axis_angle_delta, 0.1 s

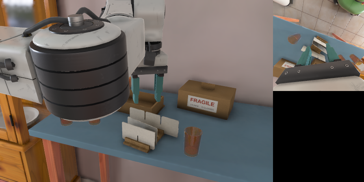R 670 -309 195, 0 0 -100, -59 81 0, 51. Base. Camera 136 -533 461, 83 40 -39, 43 -90 0

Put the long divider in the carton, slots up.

position: 4.0 0.9 -1.5; rotation: -0.01 -0.02 1.00 17.0; gripper: 2.5
